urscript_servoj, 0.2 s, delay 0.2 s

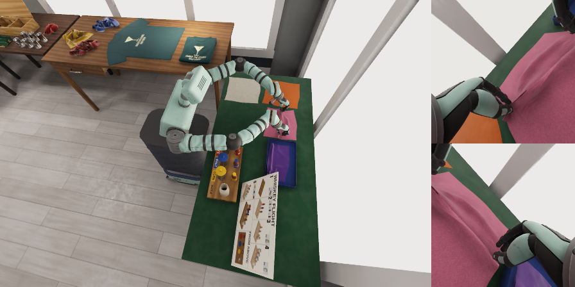R joints 116 22 -86 54 89 -76 86, 726 45 33, 0 0 -100, 100 0 0, 9, tips 12 28 104, 18 50 105, 4 50 105. L joints 102 64 -79 81 88 -68 67, 723 240 33, -1 0 -100, -100 0 1, 0, tips 14 -34 105, 18 -45 105, 2 -38 105. Torso joints 89. Base. Camera 517 -686 1129, -16 46 -87, 98 21 -6
servoj([2.0186, 0.3787, -1.4989, 0.9366, 1.5526, -1.3280, 1.5044]) # right
rq_move(227) # right
set_thumb([0.012, 0.028, 0.104]) # right
set_index([0.018, 0.050, 0.105]) # right
set_middle([0.004, 0.050, 0.105]) # right
servoj([1.7861, 1.1226, -1.3783, 1.4216, 1.5413, -1.1807, 1.1725]) # left
rq_move(255) # left
set_thumb([0.014, -0.034, 0.105]) # left
set_index([0.018, -0.045, 0.105]) # left
set_middle([0.002, -0.038, 0.105]) # left
set_torso([0.089])
set_base([0.000, 0.000, 0.0000])

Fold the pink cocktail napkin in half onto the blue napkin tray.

servoj([2.0191, 0.3845, -1.5007, 0.9537, 1.5510, -1.3329, 1.5180]) # right
rq_move(179) # right
set_thumb([0.013, 0.020, 0.105]) # right
set_index([0.018, 0.059, 0.105]) # right
set_middle([0.004, 0.059, 0.105]) # right
servoj([1.7854, 1.1231, -1.3791, 1.4243, 1.5309, -1.1781, 1.1764]) # left
set_thumb([0.014, -0.052, 0.097]) # left
set_index([0.017, -0.034, 0.101]) # left
set_middle([0.004, -0.033, 0.102]) # left
